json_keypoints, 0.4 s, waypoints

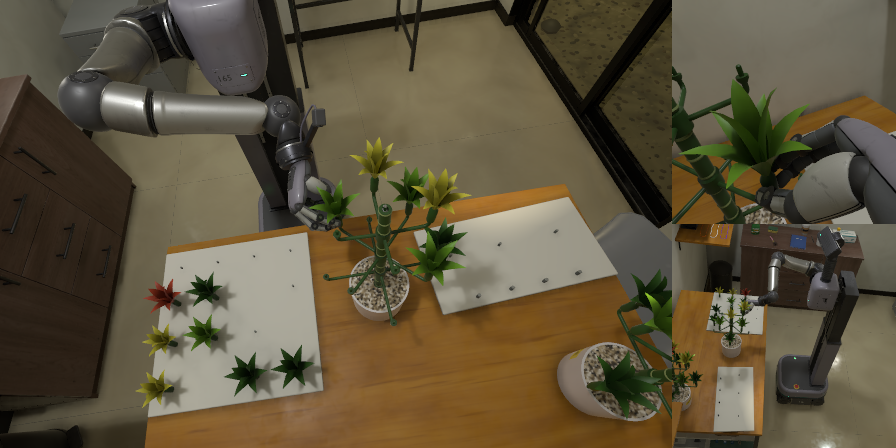R 537 179 298, 50 69 -53, 78 -62 -7, 7, tips 12 27 104, 21 47 106, 5 48 105, -9 36 47. Base. Camera 823 184 807, -48 -1 -88, 14 99 -9
{"arm": {"points": [477.4, 96.6, 361.2, 526.3, 187.6, 298.6, 547.7, 170.7, 296.7], "thumb": [12.3, 27.3, 104.4], "index": [20.7, 46.7, 105.8], "middle": [4.9, 47.8, 105.4], "ring": [-9.1, 35.7, 46.8]}, "base": [0.0, 0.0, 0.000]}

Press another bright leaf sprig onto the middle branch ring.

{"arm": {"points": [475.6, 94.2, 341.9, 527.2, 182.7, 278.7, 542.8, 170.4, 277.2], "thumb": [14.3, 46.3, 97.4], "index": [18.2, 35.7, 101.4], "middle": [4.1, 37.8, 100.4], "ring": [-9.1, 35.8, 46.8]}, "base": [0.0, -0.4, 0.000]}
